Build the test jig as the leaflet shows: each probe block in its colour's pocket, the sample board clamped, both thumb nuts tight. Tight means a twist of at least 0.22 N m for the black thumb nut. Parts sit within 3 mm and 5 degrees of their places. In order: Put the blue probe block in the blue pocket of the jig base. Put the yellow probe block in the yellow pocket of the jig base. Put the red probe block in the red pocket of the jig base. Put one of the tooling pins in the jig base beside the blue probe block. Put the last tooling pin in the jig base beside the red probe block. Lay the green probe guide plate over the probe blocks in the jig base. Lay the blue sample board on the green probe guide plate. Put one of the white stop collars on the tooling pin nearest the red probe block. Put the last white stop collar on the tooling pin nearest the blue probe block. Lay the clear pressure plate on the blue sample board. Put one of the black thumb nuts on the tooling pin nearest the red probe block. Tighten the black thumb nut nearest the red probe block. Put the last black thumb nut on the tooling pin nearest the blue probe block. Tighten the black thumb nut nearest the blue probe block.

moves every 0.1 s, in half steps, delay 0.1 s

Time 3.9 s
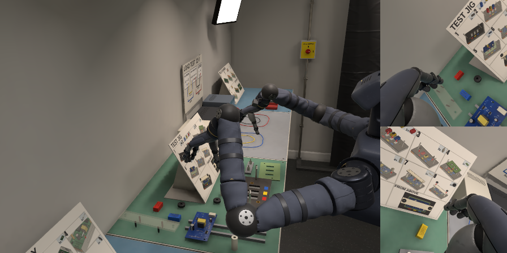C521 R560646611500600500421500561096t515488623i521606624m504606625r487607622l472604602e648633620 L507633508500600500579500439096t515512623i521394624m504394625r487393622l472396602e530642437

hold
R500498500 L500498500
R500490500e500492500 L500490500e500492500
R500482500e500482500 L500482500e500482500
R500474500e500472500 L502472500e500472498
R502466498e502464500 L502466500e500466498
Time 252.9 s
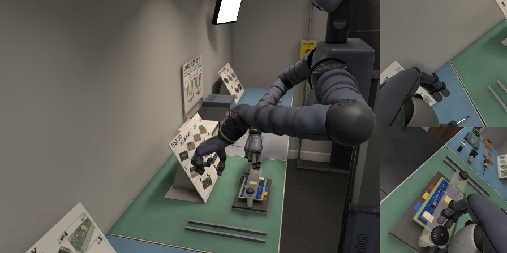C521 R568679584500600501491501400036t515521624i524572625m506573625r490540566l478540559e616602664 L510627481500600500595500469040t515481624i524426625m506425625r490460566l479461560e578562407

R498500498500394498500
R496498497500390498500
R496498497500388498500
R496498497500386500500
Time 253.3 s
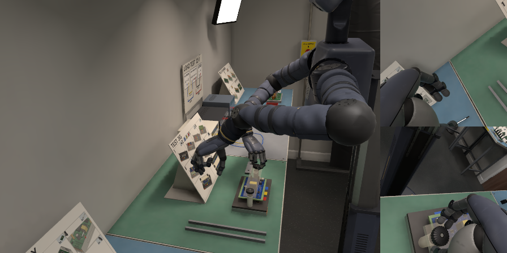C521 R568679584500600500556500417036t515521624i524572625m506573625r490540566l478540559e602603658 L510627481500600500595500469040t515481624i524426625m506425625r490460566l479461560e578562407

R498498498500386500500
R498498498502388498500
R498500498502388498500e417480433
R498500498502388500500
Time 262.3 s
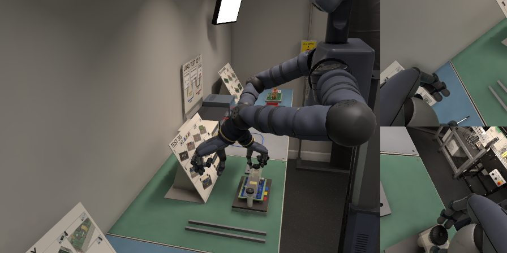C521 R567679584500600500594500535035t515522624i524572625m506573626r490541565l479539560e574599636 L510627480500600500595500469040t515481624i524426625m506425625r490460566l479461560e578562407

R500504500500500500500
R500500500
hold
Rt500501500m500498499
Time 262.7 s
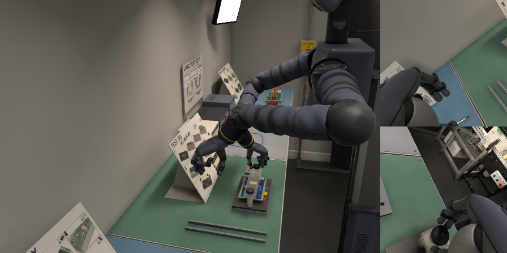C521 R567680584500600500594500535035t515522624i524572625m506573626r490541565l479539560e574599636 L510627481500600500595500469040t515481624i524426625m506425625r490460566l479461560e578562407

Rt500505500i500495500m500494499
hold
Rt500505500i500495500m500495500
Rt500504500i499500500m501500500
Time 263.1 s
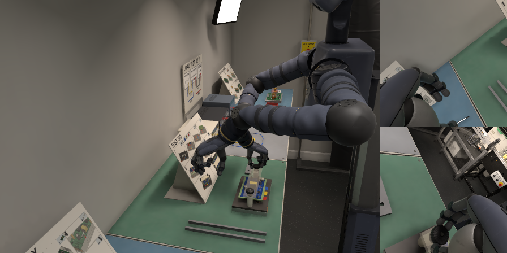C521 R568680584500600500594500535026t515526625i524568626m506567625r490541565l479539560e574599636 L510627481500600500595500469040t515481624i524426625m506425625r490460566l479461560e578562407

Rt500502500i500499500m500499500
Rt500507498i499496499m500497499r500500499l500500498
Rt501512497i499492498m500494498r500500497
Rt501513496i499492498m500493497l501500497
R502500500500520500500t501513496i499491498m500492497r500500497
R502500500500550500500r500500497l501501498
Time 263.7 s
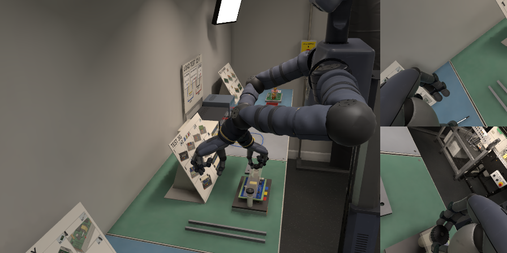C521 R567680584500600500594500533024t515528624i524568625m506567625r490540563l479540557e574599636 L510627481500600500595500469040t515481624i524426625m506425625r490460566l479461560e578562407

R502500502500580500500i499492498l500500498e536506544
R502500500500600500500m499494498r500500497l500500498
R502500500498610500500
R502500500498612500500r500501497l500501498e577504568
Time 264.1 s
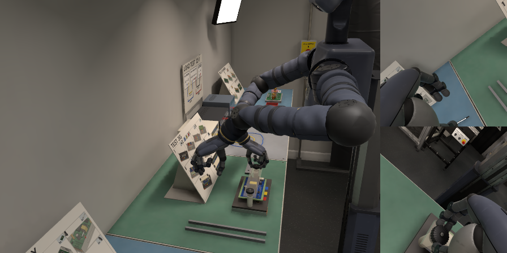C521 R568680584500600501596500472024t515527624i524567625m506566625r490540560l479540555e582601644 L510627481500600500595500469040t515481624i524426625m506425625r490460566l479461560e578562407

R502500500500612500500
R502500500500610500500
R502500500500610502500t503514497r500501498l500501498
R504500501500612502500
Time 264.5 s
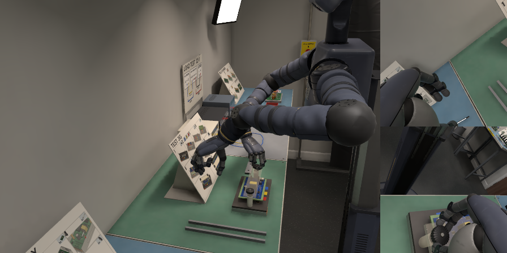C521 R568680584501600501534501406024t514527624i524566625m506566625r490541557l478541552e604602660 L510627481500600500595500469040t515481624i524426625m506425625r490460566l479461560e578562407

R504500499498604502500
R502500498498590502500
R502500498500582502500
R505500497500580500500
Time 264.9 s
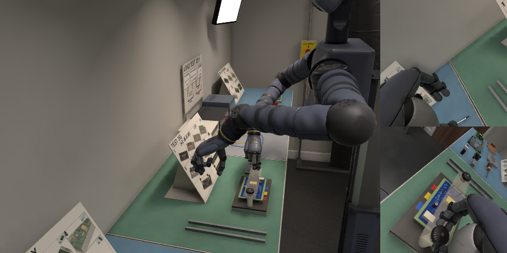C521 R568680584501600500472500404024t515527624i524567625m505566625r490542556l478542551e616601664 L510627481500600500595500469040t515481624i524426625m506425625r490460566l479461560e578562407

R505500497500578500500
R503500496502580502500
R503502494502592502500
R503500494502606502500
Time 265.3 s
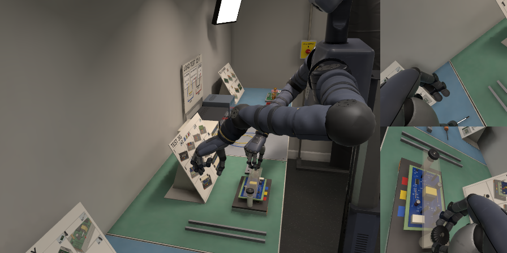C521 R568680584501600500423500436024t514527624i524566625m505566625r490542556l478542551e631609662 L510627481500600500595500469040t515481624i524426625m506425625r490460566l479461560e578562407

R501500496502612500500
R501500496502614500500
R501500496502614500500
R499500496502614500500e524582356
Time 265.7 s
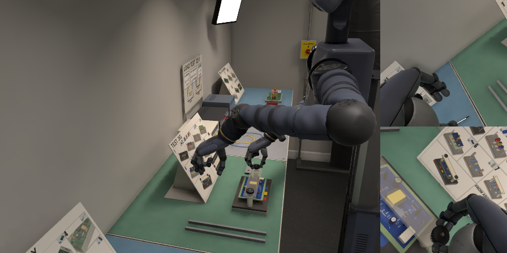C521 R568680584500600499401501513024t514528624i524567625m505567625r490542556l478542551e647627644 L510627481500600500595500469040t515481624i524426625m506425625r490460566l479461560e578562407

R499500496504614501500
R498500498504614499500e489554347
R498500498502612498500
R498500498502610498500
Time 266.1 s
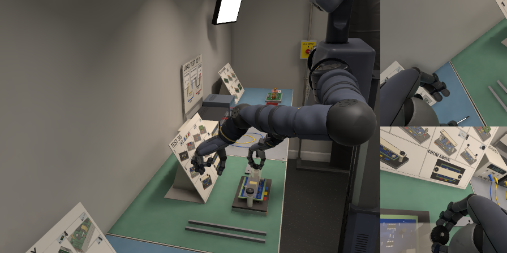C521 R568680584499600499452500588024t515527624i524566625m505566625r490542556l478542551e647643606 L510627481500600500595500469040t515481624i524426625m506425625r490460566l479461560e578562407

R500500498502592498500t504514496r500501500e461514387
R498500498502570498500
R498498498500540498500e482500446
hold
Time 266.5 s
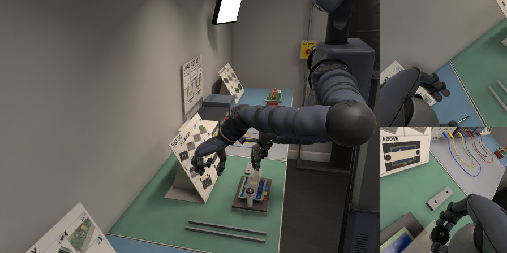C521 R568680584500600500502500600023t515528624i524567625m505566625r490543556l478542551e641645588 L510627481500600500595500469040t515481624i524426625m506425625r490460566l479461560e578562407

R500500498
hold
hold
hold
hold
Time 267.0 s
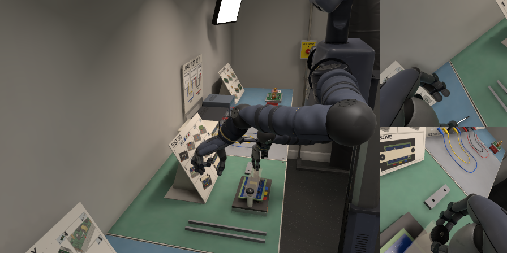C521 R568680584500600500503500600023t516528624i524567625m505566625r490543556l478542551e641645587 L510627481500600500595500469040t515481624i524426625m506425625r490460566l479461560e578562407

R498498498
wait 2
Rt501506499i499496499m500496499
R498500498500498500500t500499500i500499500m500499500
R498500498500490500500t500498500i500501500m500501500
R500498498500478500500t500497500i500503500m500503500
R500498498500456502500t500497500i500504500m500504500
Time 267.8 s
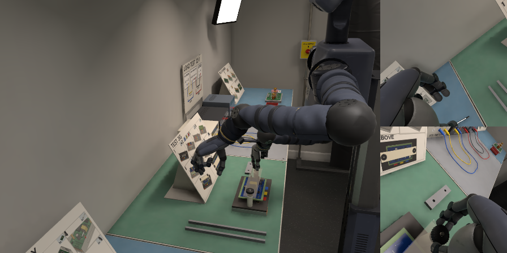C521 R568680584500600500500500600026t516527624i524569626m505568625r490543556l478542551e642645588 L510627481500600500595500469040t515481624i524426625m506425625r490460566l479461560e578562407

R500498500500434502500t500497500
R502498502500412500500i500501500m500501499e533490606
R502498500500398500500t500498500r500499502l500499501
R502498502500392500500m501500500r500497503l500500503e522464643
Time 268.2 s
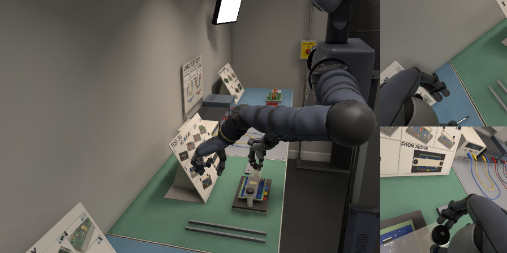C521 R568680583500600500455500589033t516524624i524572626m505572625r490543556l478542551e648644603 L510627480500600500595500469040t515481624i524426625m506425625r490460566l479461560e578562407

R502496502498392500500t500498500r500498506l500499503
R502498500498390500500r500499504l501497504e494434649
R502498500498390500500r500500503l501498504
R500500502498390500500m500501500r500500502l501499503
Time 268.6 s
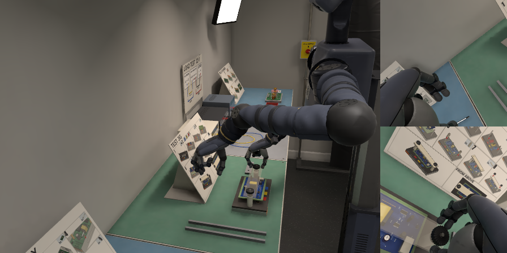C521 R568679583500600501404500529035t515522624i524572625m506572625r490540561l478540555e650634633 L510627481500600500595500469040t515481624i524426625m506425625r490460566l479461560e578562407

R500500502498392500500r500500502
R499500504498394500500r500500502l500500502
R499498504496396499500r500500502e418412578
R497496506496412499500r500500502
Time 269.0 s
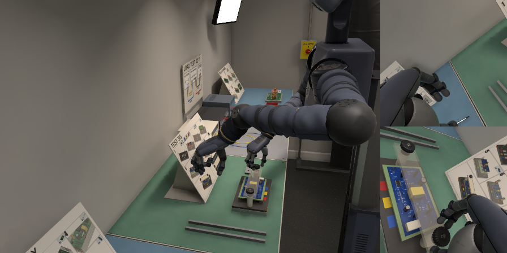C521 R569679583500600501413501451036t515521624i524572625m506573625r490540564l479539558e640617656 L510627481500600500595500469040t515481624i524426625m506425625r490460566l479461560e578562407

R495498505498434502500
R498502502498460500500
R500504500
R500504500
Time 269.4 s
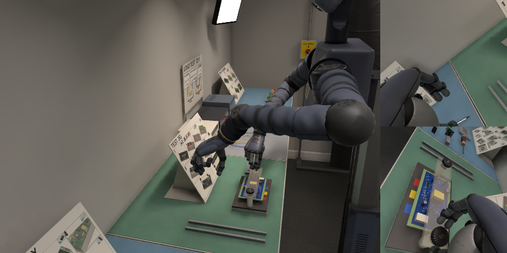C521 R568679584500600500447500415036t515521624i524572625m506573625r490540566l478539559e627606664 L510627481500600500595500469040t515481624i524426625m506425625r490460566l479461560e578562407

hold
hold
hold
hold
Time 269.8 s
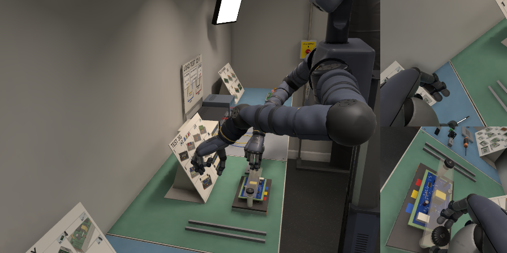C521 R568680584500600500448500414036t515521624i524572625m506573625r490540566l478539559e626606664 L510627481500600500595500469040t515481624i524426625m506425625r490460566l479461560e578562407

Rt500503500i500496500m500497500
Rt500504500i500495500m500495500
Ri500494500
Rt499503500i500494500m500495500
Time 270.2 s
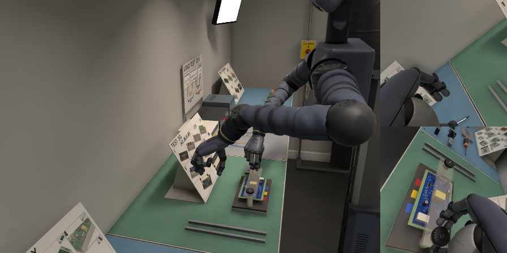C521 R568680584500600500448500415029t516524624i524568626m506569625r490540566l478539559e626606664 L510627481500600500595500469040t515481624i524426625m506425625r490460566l479461560e578562407

Rt499503500i500494500m500495500
Rt500499500i499499500m500499500
Rt501507499i499497499m500497499
Rt501516496i498493497m500494497r500500497l501501498
R502500500500502500500t502522494i499490497m500491496
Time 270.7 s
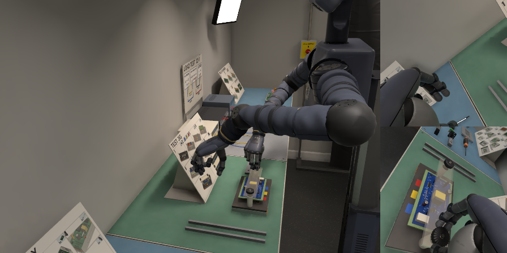C521 R568680584500600500448500415025t515525624i524564626m506567625r490540566l479539559e626606664 L510627481500600500595500469040t515481624i524426625m506425625r490460566l479461560e578562407

R500500500500526500500t502520494m500491496r500500497l501501497
R500500498500556500500t502520494i499489497m499489496r500500497
R501500496500580500500l500500498
R500500498502596502500r500500497l500500498
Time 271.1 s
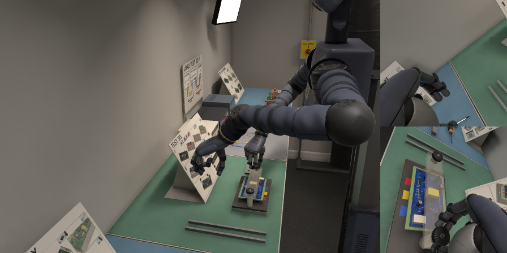C521 R568680584501600500427500432023t515527624i525563625m506567625r490540561l479540556e631609662 L510627481500600500595500469040t515481624i524426625m506425625r490460566l479461560e578562407

R500500498502604502500
R500500498500604500500t504520494r500501497l500501498e560582408
R500500500500588500500
R500500500502570500500t506520494l500501498
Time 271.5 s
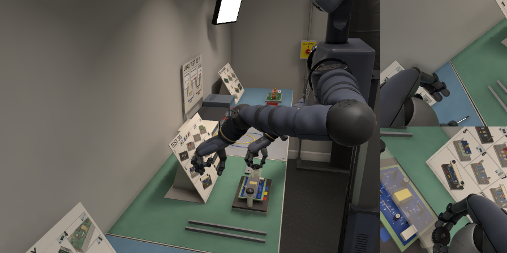C521 R568680583500600499400500498022t512527624i525563625m505567625r491541558l479541553e646625647 L510627481500600500595500469040t515481624i524426625m506425625r490460566l479461560e578562407

R500500500502562500500t507520494i497490497r499501498l500501498
R500500500502560500500
R500500500502558498500e502536425
R500500500502558498500t509520494r500502499
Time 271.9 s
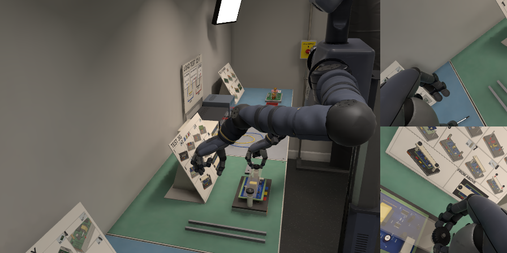C521 R567680583499600499410499543022t511527624i524563625m506567625r490542556l478542551e651636629 L510627481500600500595500469040t515481624i524426625m506425625r490460566l479461560e578562407

R502500500500558498500
R502500500500558500500t511520494
R502500500500558500500e488520426
R502500500500558498500t513520494m500488495
